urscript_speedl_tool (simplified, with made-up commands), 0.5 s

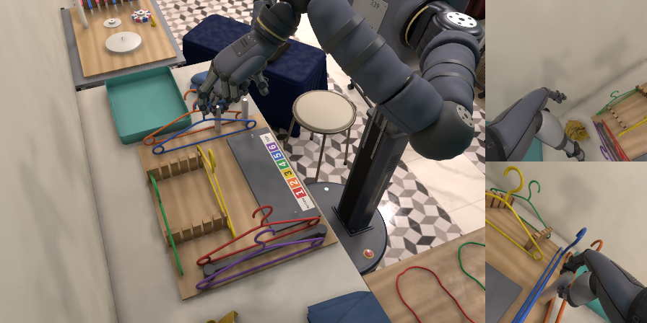R -89 994 1064, -30 94 -18, -84 -34 -43, 20, tips 15 30 124, 24 64 125, 6 65 125, -10 40 60, -21 39 54. L -15 486 556, 0 100 0, 93 0 37, 96, tips 15 12 123, 23 -106 124, 6 -106 125, -10 -40 66, -21 -39 59. Base. Camera 1111, 0 77 64, 100 0 0

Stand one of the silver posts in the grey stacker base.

right: speedl(in_tool([0.002, 0.019, -0.059, 0.00, 0.00, 0.00]), a=5)
right: rq_move(243)
right: set_thumb([0.001, 0.003, -0.002])
right: set_index([0.000, 0.000, 0.000])
right: set_middle([0.000, 0.000, 0.000])
right: set_ring([0.000, 0.002, -0.003])
right: set_little([-0.001, 0.002, -0.002])
left: speedl(in_tool([0.000, 0.000, 0.000, 0.00, 0.00, 0.00]), a=5)
left: rq_move(0)
left: set_thumb([0.000, 0.000, 0.000])
left: set_index([0.000, 0.000, 0.000])
left: set_middle([0.000, 0.000, 0.000])
left: set_ring([0.000, 0.000, 0.000])
left: set_little([0.000, 0.000, 0.000])
set_base([0.000, 0.000, 0.000])
